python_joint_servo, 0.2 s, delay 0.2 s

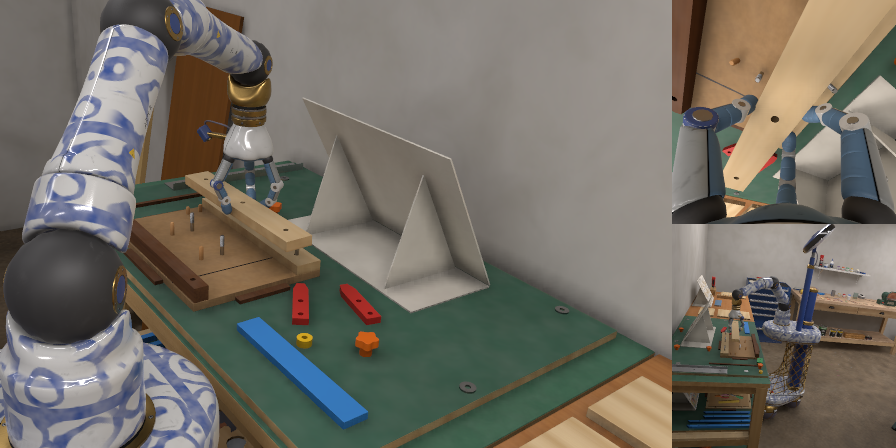R joints -52 45 -20 69 15 68 33, 495 373 127, 1 0 -100, 100 -1 1, 48, tips 0 -41 147, 20 19 143, -20 19 143. Torso joints 531. Base. Camera -117 -620 593, 59 71 -39, 79 -61 8
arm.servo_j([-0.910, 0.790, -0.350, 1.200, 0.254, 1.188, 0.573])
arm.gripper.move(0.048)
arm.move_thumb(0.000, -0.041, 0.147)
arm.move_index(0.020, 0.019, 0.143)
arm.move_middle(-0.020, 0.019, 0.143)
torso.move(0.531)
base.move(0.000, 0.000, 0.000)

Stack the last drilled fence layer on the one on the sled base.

arm.servo_j([-0.909, 0.788, -0.350, 1.201, 0.253, 1.190, 0.572])
arm.gripper.move(0.033)
arm.move_thumb(0.000, -0.019, 0.141)
arm.move_index(0.011, 0.006, 0.138)
arm.move_middle(-0.011, 0.006, 0.139)
base.move(0.000, 0.048, 0.001)
